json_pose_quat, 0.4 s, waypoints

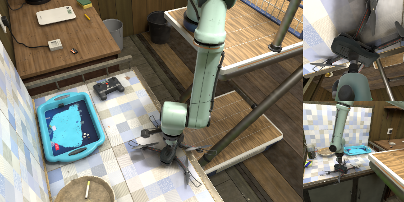R 610 327 750, 0 0 -100, -15 -99 0, 0. Camera 872 731 1533, -28 -61 -74, -91 42 0
{"arm": {"position": [0.610, 0.327, 0.750], "rotation": [0.000, -0.997, 0.074, 0.002], "gripper": 0.000}}

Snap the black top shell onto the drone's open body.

{"arm": {"position": [0.609, 0.327, 0.732], "rotation": [0.002, -0.997, 0.077, 0.000]}}
